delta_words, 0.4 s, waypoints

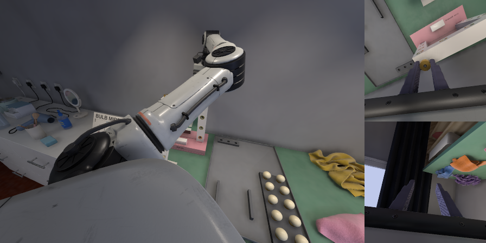R 545 333 -177, 87 50 -2, 2 0 100, 56. L 116 259 609, 0 100 0, -80 0 59, 27. Base. Head 65 33. Camera 567, 0 55 84, 100 0 0

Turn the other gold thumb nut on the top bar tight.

R right 0 L right 0 cw 17 close 26 B500500500 E499500
